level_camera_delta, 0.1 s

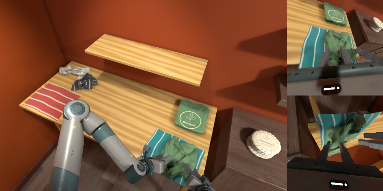R 254 902 324, 0 64 77, -82 -44 36, 40. L 125 893 381, 57 64 51, 82 -44 -36, 40. Base. Camera 983, 1 74 67, 100 -2 0

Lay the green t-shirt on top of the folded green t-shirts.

R525469500487495499500 L482473519491506511500 B500500500
